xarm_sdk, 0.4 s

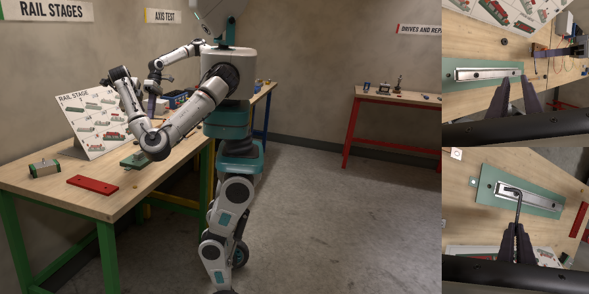R 421 -124 137, 0 47 -88, 14 87 47, 5. L 399 73 213, 0 -71 -71, 0 -71 71, 24. Base. Camera -37 1278 588, 7 -92 -38, -99 -9 5
right.set_servo_cartesian([421.0, -123.6, 136.9, 152.1, -3.9, 172.9])
right.set_gripper_position(36)
left.set_servo_cartesian([399.2, 73.3, 213.2, 135.0, 0.1, 0.0])
left.set_gripper_position(157)
base.move(0.0, 0.0, 0.0)

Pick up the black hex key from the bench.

right.set_servo_cartesian([411.5, -70.6, 155.8, 153.0, -24.2, 141.3])
right.set_gripper_position(1)
left.set_servo_cartesian([398.9, 73.1, 213.1, 135.0, 0.1, 0.0])
